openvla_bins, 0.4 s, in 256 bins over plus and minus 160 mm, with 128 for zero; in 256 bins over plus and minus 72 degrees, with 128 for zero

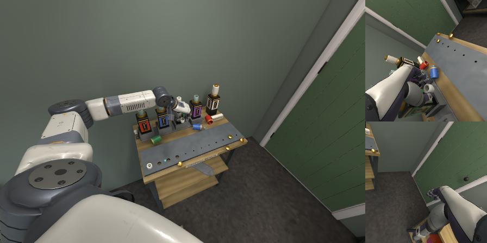R 587 271 256, 0 72 69, 53 -59 61, 96, tips 15 -12 123, 21 106 124, 4 106 125, -13 107 122, -28 104 102. L -1 -13 747, -6 53 84, -96 19 -19, 19, tips 15 -29 124, 24 -63 126, 6 -63 125, -10 -41 58, -21 -40 53. Base. Head 32 44. Camera 643, 0 -72 -69

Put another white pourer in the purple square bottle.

128 128 128 128 128 128 255 128 128 128 128 128 128 128 128 128 128 128 128 128 128 128 160 56 119 128 123 123 11 128 128 128 128 128 128 128 128 128 128 127 127 128 127 127 128 128 128 128 128
